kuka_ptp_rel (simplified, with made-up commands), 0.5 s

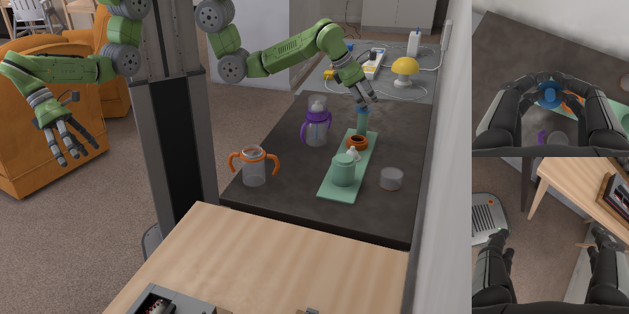R joints 56 -53 65 97 91 -140 22, 326 -302 989, 45 36 -82, 89 -26 37, 126, tips 18 -74 147, 18 74 147, -18 74 147, -18 -74 147. L joints 53 -16 22 111 141 101 -109, 318 561 952, 22 51 -83, 92 -40 0, 2, tips 18 10 144, 18 -8 143, -18 -18 146, -18 17 146. Torso joints 796. Base. Camera 1322 -171 1516, -81 23 -53, 31 95 -7

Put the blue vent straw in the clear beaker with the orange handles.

L: GRIP(17.9)
L: SET_thumb({thumb_x 0.0, thumb_y 13.4, thumb_z 6.2})
L: SET_index({index_x 0.0, index_y -19.0, index_z 9.4})
L: SET_middle({middle_x 0.0, middle_y -19.2, middle_z 8.5})
L: SET_ring({ring_x 0.0, ring_y 19.3, ring_z 9.4})
